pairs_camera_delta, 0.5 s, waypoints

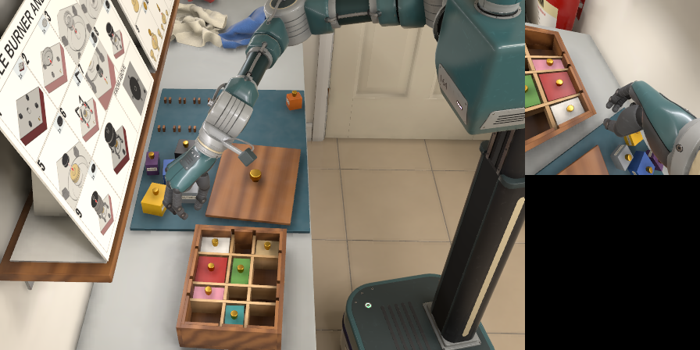R -151 69 1278, -3 73 68, -84 35 -41, 20, tips 15 29 124, 24 64 126, 6 64 125, -10 40 66, -21 39 59. Base. Camera 1043, 0 -72 -70

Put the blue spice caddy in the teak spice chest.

position x=-46 y=-108 z=+121 rotation rx=+0.1 ry=-10.2 rz=-10.5 grip=+1 thumb thumb_x=+0 thumb_y=+0 thumb_z=+0 index index_x=+0 index_y=+1 index_z=+0 middle middle_x=+0 middle_y=+0 middle_z=+0 ring ring_x=+0 ring_y=+0 ring_z=+0 little little_x=+0 little_y=+0 little_z=+0 | base forward=+0 left=+0 turn_left=+0.0
